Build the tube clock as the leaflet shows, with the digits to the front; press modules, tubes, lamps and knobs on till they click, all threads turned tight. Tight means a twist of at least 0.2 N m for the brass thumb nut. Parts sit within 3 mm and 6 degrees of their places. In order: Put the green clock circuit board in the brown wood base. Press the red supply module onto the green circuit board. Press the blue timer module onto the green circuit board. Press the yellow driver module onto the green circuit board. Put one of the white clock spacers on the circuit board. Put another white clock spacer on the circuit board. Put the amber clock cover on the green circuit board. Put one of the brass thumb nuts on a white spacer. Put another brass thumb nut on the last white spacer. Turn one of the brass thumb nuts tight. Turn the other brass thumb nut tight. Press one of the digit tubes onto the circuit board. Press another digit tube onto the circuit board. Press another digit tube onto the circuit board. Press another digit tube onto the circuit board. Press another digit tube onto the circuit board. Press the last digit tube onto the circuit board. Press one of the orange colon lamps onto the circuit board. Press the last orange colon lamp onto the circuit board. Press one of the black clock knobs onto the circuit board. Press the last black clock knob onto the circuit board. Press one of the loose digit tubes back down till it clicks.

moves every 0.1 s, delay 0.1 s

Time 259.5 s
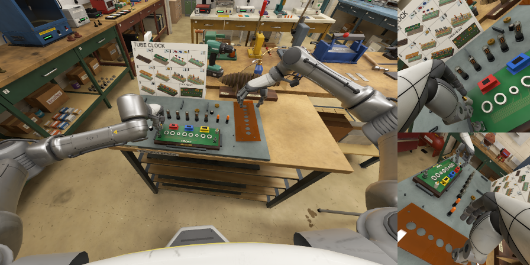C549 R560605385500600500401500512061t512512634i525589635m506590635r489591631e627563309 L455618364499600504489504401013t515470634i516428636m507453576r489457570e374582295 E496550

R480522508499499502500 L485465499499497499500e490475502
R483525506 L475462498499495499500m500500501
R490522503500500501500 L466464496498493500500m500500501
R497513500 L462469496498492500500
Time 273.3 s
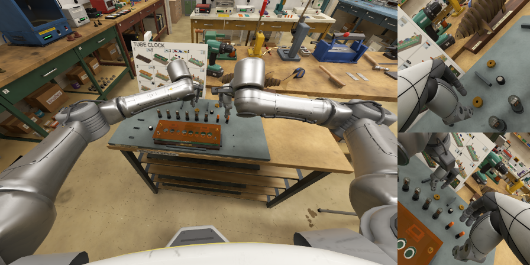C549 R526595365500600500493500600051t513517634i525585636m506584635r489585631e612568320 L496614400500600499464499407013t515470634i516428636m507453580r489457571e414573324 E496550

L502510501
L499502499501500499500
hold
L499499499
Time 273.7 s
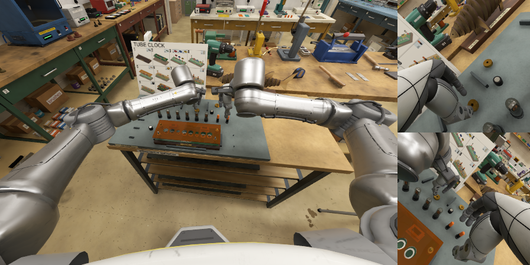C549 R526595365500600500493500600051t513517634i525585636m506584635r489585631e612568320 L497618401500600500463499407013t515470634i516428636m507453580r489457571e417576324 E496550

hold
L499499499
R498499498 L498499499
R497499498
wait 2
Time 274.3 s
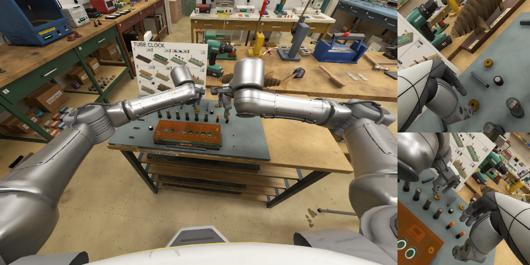C549 R526595365500600500493500600051t513517634i525585636m506584635r489585631e612568320 L497618402500600500463500407013t515470634i516428636m507453580r489457571e417576324 E496550

hold
Ri500501500
Rt499495501i499507501m500492497r500495498
Rt498485501i496517501m499475481r499479489
Rt496478500i493522499m500467461r500460465
Rt497480498i493518497m501477456r501466448
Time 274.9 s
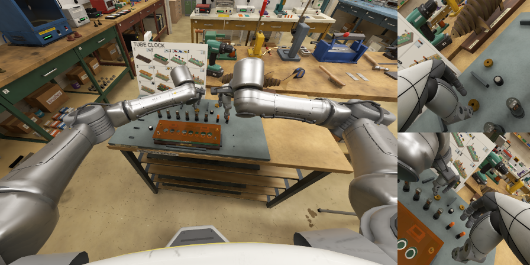C549 R526595365500600500493500600056t512510635i523594637m506572629r488576628e612568320 L497619402500600500463500407013t515470634i516428636m507453580r489457571e417576324 E496550

Rm501489472
hold
Rm500499493r501500494
Rt500499500r500501495
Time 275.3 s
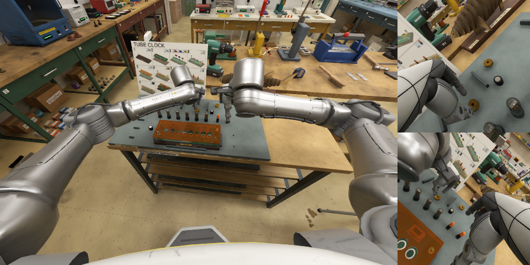C549 R526595365500600500493500600072t509491633i516612634m506547586r489542576e612568320 L497619402500600500463500407013t515470634i516428636m507453580r489457571e417576324 E496550

hold
Rt501505501i500494502 Lt500502500i500499500
Rt501508501i500490502 L499502499t499505500i500495500
Rt502510501i500488501 L499505499t499505500
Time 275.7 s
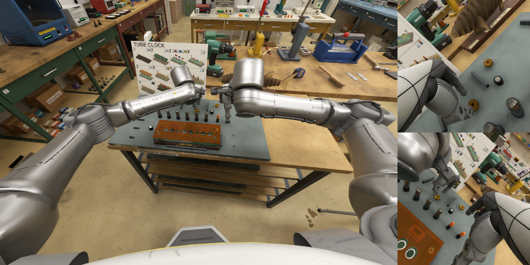C549 R526595365500600500493500600071t509491633i516610634m506547580r489543571e612568320 L497619402500600500463500407013t515470634i516428636m507453580r489457571e417576324 E496550

Rt502510500i500489500 L499509499501501500500
Rt502510500i500491500 L500510499
Rt502510500i500491500 L500511498
Rt502510500i500490500 L500511498
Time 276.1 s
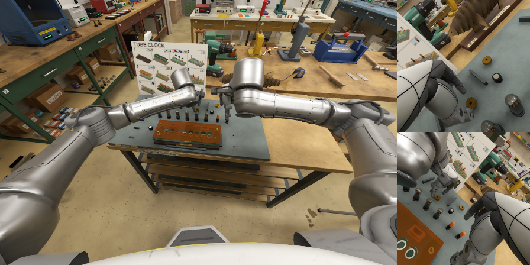C549 R526595365500600500493500600050t511505634i516595636m506547580r489543571e612568320 L497622402500600500463500407021t514475634i517424636m507453580r489457571e417578323 E496550

Rt502510500i500490500 L499509499
Rt502510500i500490500 L499506499
Rt502509500i500495500 L499502499
Rt501507500i500494500 L499500499
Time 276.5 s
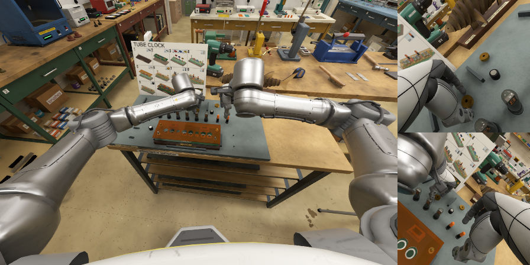C549 R526595365500600500493500600031t513517634i516582636m506547580r489543571e612568320 L497626402500600500463500407021t514475634i517424636m507453580r489457571e418580322 E496550

Rt499499500i500494499
Ri500498500
Rt500501500i499499500
Rt500502500i500498500
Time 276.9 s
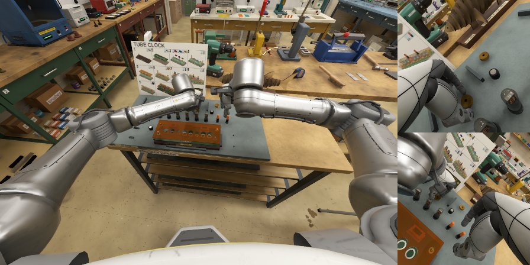C549 R526595365500600500493500600026t514520634i517577636m506547580r489543571e612568320 L497626402500600500463500407021t514475634i517424636m507453580r489457571e418580322 E496550

Rt501508499i501492498m500500498r500500498
Rt500502500i500500499m501500500r500501500
Rt500501500i499503500m500500501r500500501
Ri499504501r500500501 L499499498
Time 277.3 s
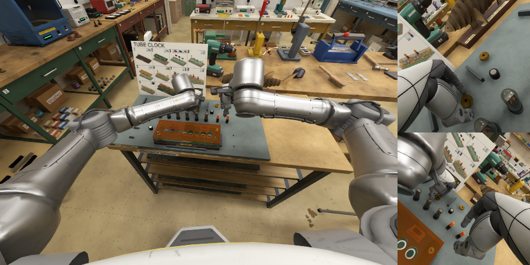C549 R526595365500600500493500600019t514525634i517574635m507547579r489544571e612568320 L497626402500600500463500407021t514475634i517424636m507453580r489457571e418580322 E496550

hold
hold
Lt501497500i500504499
Lt501495501i500506500
Lt501495500
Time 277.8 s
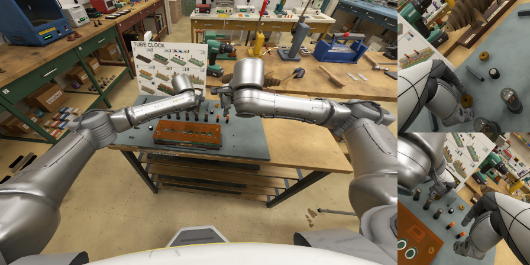C549 R526595365500600500493500600021t514525634i516577635m507547580r489543571e612568320 L497626402500600500463500407018t515473634i517426635m507453580r489457571e417580322 E496550

Lt501495500i500504500
Lt501495500i500506500
Lt500501500i500506500
Lt500497499i500505499
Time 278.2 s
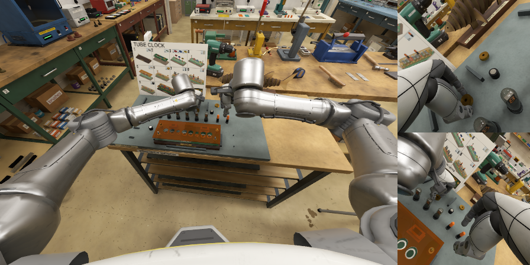C549 R526595365500600500493500600021t514525634i516577635m507547580r489543571e612568320 L497626402500600500463500407012t515469635i517430636m507453580r489457571e417580322 E496550

Lt501490497i501509497m500500497r500500497
Lt502483495i502512495
Lt501484496m500500496r500500497
R500498504 L500495499t501484496i502513496m500500497r500500497
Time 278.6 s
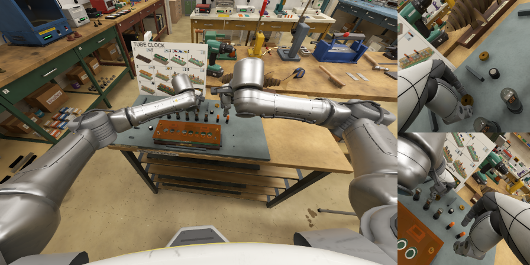C549 R526595365500600500493500600021t514525634i516577635m507547580r489543571e612568320 L497626402500600500463500407010t515469634i517432635m507453577r489456568e417580322 E496550

R500496513500502500500 L500489499t501485496m500500497r500500497e500491503
R499496526500503500500 L497480496500499500500t501485496i502514496m500500497r500500497
R499498538500504500500 L491470492500498500500t501486496m500500497r500499497
R499501545500505500500 L483464485500497499500t501486496m500500497r500499497
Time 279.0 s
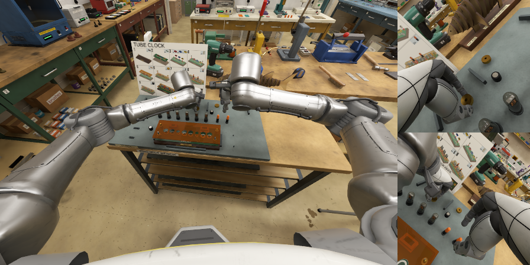C549 R526594373500600500496500600021t514525634i516577635m507547580r489543571e610567322 L496621401500600501464500407010t516468634i517432635m507452573r489456564e416578323 E496550

R500503548501506500500 L474464478500496500500t501486496m500500497r500499497
R499505548501506500500 L467470471499495500500t501486496m500500497r500499498
R500506548501506500500e479498512 L463476467499494500500t501486496m500499497r500499499
R500508548502505500500e478498512 L461481466499493500500t501486496r500498499
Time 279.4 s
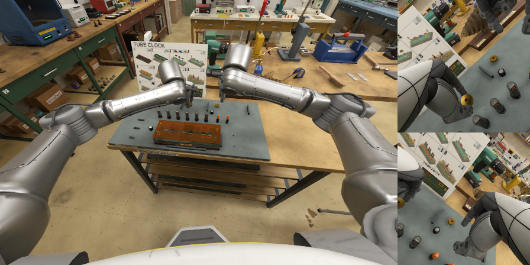C549 R526596393500600498504502600021t514525634i516577635m507547580r489543571e603567326 L486608392500600501469501405010t516468634i517432635m507452569r489455561e405573320 E496550

R500511545502505500500 L460487465499493501500t501486496
R500514538502504500500 L460491464499493501500t501486496e462497478
R500515525501503500500 L460496464499493501500t501486496e462498475
R500512513 L460501464499493500500t501486496e465501473
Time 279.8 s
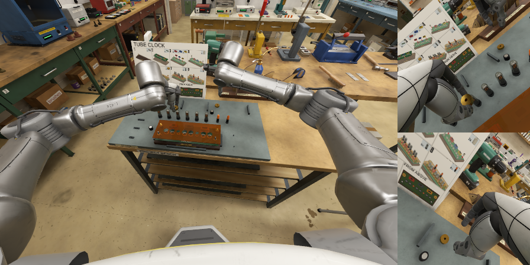C549 R526601410500600499510501599021t514525634i516577635m507547580r489543571e595566330 L470603378500600501479501402010t516468634i517432635m507451568r489453560e389572312 E496550

R501506504502501500500 L462507466499493500500t501486496e466505470
L469513472499494501500t501486496e474507474
L481518482t501486496e486509482
L492517492499498501500t501486496e495509491
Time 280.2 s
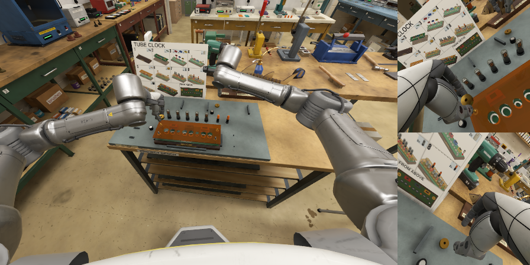C549 R526604413500600500512500599021t514525634i516577635m507547580r489543571e593568331 L456607366500600501488501401010t516468634i517432635m507451568r489453560e376574301 E496550

L499509497t501486496
Lt501486496
Lt501486496
Lt501486496
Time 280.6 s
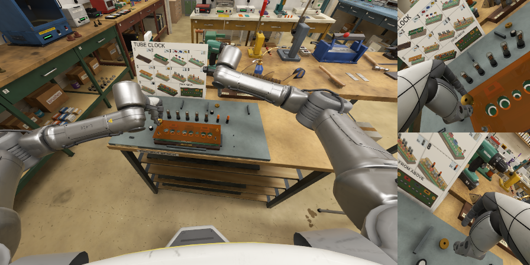C549 R526604413500600500512500599021t514525634i516577635m507547580r489543571e593568331 L455611365499600501489500401010t516468634i517432635m507451568r489453560e374576298 E496550

L500499499t501486496
Lt501486496
L501500500t500486496
R501498499 Lt500486496
Lt500486496
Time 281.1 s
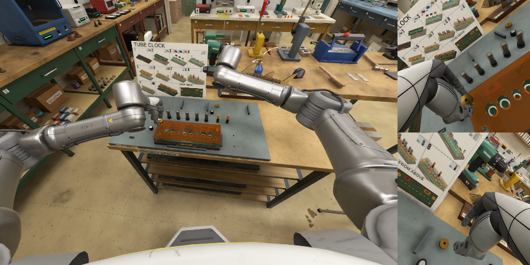C549 R526604413500600500512500599021t514525634i516577635m507547580r489543571e593568331 L455611365499600500489500401010t516468634i517432635m507451568r489453560e374576298 E496550

Lt500486496
Lt500486496
Lt500486496
L500501499t500486496
L500503499500500499500t500486496
